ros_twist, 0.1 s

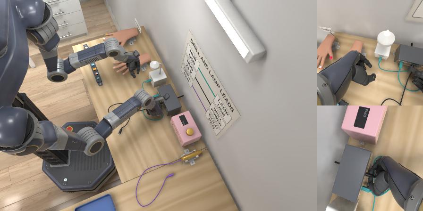R 552 105 828, 26 71 -65, 25 -70 -67, 0, tips 14 36 105, 18 56 109, 7 45 62, -10 43 55, -22 42 51. L 429 238 918, 16 -46 -87, -49 -80 34, 12, tips 15 -28 124, 15 -66 125, 7 -43 74, -10 -40 66, -21 -39 60. Base. Camera 426 -469 2069, 9 41 -91, 100 -7 6

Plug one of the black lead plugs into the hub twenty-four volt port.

right_twist: {linear: {x: -0.027, y: -0.010, z: -0.007}, angular: {x: 0.00, y: 0.00, z: 0.00}}
right_gripper: {position: 0.000}
right_thumb: {thumb_x: 0.000, thumb_y: 0.000, thumb_z: 0.000}
right_index: {index_x: 0.000, index_y: 0.000, index_z: 0.000}
right_middle: {middle_x: 0.000, middle_y: 0.000, middle_z: 0.000}
right_ring: {ring_x: 0.000, ring_y: 0.000, ring_z: 0.000}
right_little: {little_x: 0.000, little_y: 0.000, little_z: 0.000}
left_twist: {linear: {x: 0.004, y: 0.001, z: -0.002}, angular: {x: 0.00, y: 0.00, z: 0.00}}
left_gripper: {position: 0.012}
left_thumb: {thumb_x: 0.000, thumb_y: 0.000, thumb_z: 0.000}
left_index: {index_x: 0.000, index_y: 0.000, index_z: 0.000}
left_middle: {middle_x: 0.000, middle_y: 0.000, middle_z: 0.000}
left_ring: {ring_x: 0.000, ring_y: 0.000, ring_z: 0.000}
left_little: {little_x: 0.000, little_y: 0.000, little_z: 0.000}
cmd_vel: {linear: {x: 0.003, y: 0.001}, angular: {z: 0.00}}
